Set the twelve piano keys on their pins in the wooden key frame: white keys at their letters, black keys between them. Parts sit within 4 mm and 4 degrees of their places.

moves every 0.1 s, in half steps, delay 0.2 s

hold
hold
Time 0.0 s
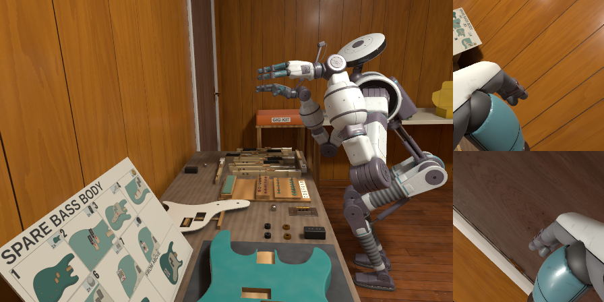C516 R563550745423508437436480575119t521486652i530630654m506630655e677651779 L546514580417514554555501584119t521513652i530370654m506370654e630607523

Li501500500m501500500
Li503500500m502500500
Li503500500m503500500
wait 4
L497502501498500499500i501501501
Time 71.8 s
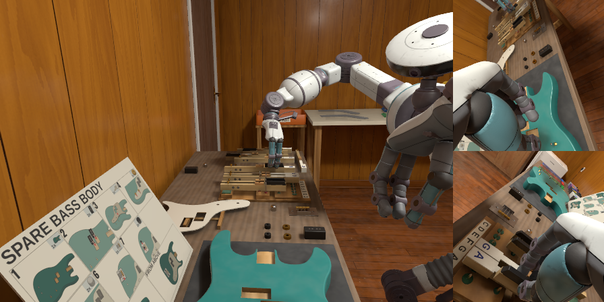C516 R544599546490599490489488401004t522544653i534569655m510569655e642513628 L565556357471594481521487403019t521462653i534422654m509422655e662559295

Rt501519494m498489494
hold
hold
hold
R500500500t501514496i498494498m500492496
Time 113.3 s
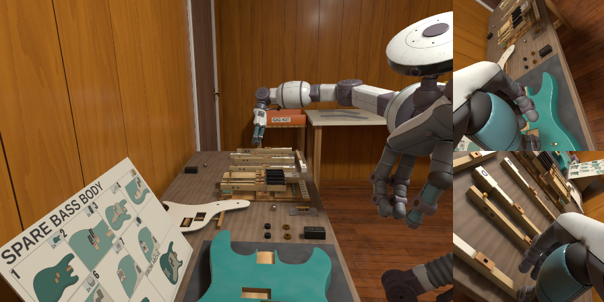C516 R539607661473596504487500401018t521539653i534578655m509578655e649544636 L565556357471594481521487403019t521462653i534422654m509422655e663559295

R499534502
R500526500
R501516498
hold
hold
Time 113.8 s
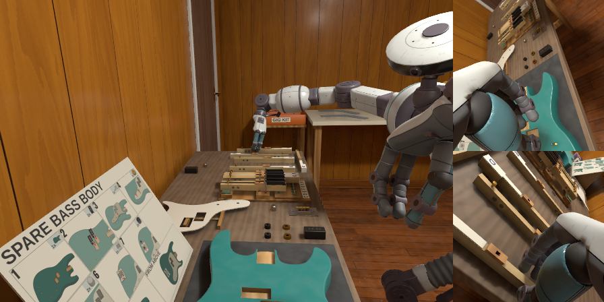C516 R538615661473596503487500401018t521539653i534578655m509578655e648545636 L565556357471594481521487403019t521462653i534422654m509422655e663559295

hold
Ri500497500m500498500
Rt500504501i500493500m500495500
Rm500495500
Rt500504500i500493499m500494500
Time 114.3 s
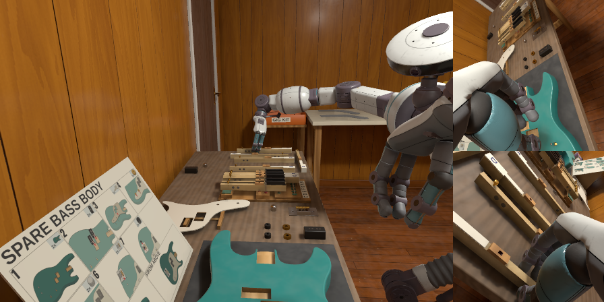C516 R539616661473596504487500401017t521539653i534576655m509577655e649545636 L565556357471594481521487403019t521462653i534422654m509422655e663559295

Rt500506500i500497500m500494500
Rt500501499i500498499m500494499
Rt501507497i499496498m500498498
Rt501514495i499493497m499496496
R499496502t502520494i498492497m499494496
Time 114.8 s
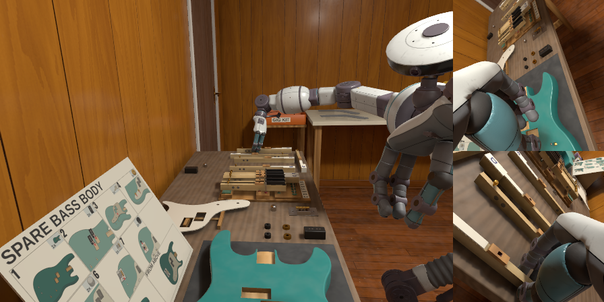C516 R539615661473596504487500401009t521541654i534571655m509570656e649545636 L565556357471594481521487403019t521462653i534422654m509422655e663559295

R500470500t502518495
R498440499i498491497
R500410493
R498394482
R494394452501500503500
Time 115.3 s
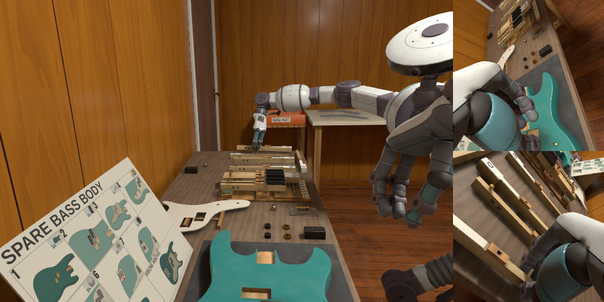C516 R538610661473596504487500401007t521543653i533570655m509571654e649544636 L565556358471594481521487403019t521462653i534422654m509422655e663559295

R489412422499500504500
R487444396500500507500
R485476380499500509500
R484496372499500509500
R482502371496500509500
